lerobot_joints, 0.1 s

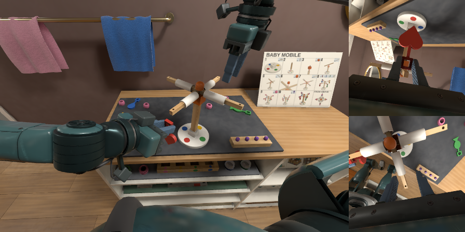R joints 147 57 -123 105 -59 95 12, 403 -285 1160, 6 4 -100, 50 -87 -1, 42. L joints 101 29 -100 136 -146 50 -104, 363 -82 1053, 47 -73 -50, 84 54 1, 24. Torso joints 383. Base. Head -17 41. Camera 110 -25 1319, 72 -23 -66, -30 -95 0
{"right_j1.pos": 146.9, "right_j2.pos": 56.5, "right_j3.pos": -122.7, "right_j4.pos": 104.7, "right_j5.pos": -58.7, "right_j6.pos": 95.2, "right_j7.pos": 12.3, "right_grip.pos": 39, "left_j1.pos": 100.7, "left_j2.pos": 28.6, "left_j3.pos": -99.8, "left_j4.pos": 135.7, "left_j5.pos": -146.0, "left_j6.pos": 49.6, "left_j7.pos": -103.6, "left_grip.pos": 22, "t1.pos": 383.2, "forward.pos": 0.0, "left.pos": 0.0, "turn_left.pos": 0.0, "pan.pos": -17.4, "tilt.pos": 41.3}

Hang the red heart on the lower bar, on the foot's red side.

{"right_j1.pos": 146.9, "right_j2.pos": 56.6, "right_j3.pos": -122.7, "right_j4.pos": 104.7, "right_j5.pos": -58.7, "right_j6.pos": 95.2, "right_j7.pos": 12.3, "right_grip.pos": 39, "left_j1.pos": 101.6, "left_j2.pos": 28.7, "left_j3.pos": -99.5, "left_j4.pos": 135.5, "left_j5.pos": -144.6, "left_j6.pos": 49.1, "left_j7.pos": -104.0, "left_grip.pos": 0, "t1.pos": 383.4, "forward.pos": 0.2, "left.pos": -0.3, "turn_left.pos": 0.0, "pan.pos": -17.4, "tilt.pos": 41.3}
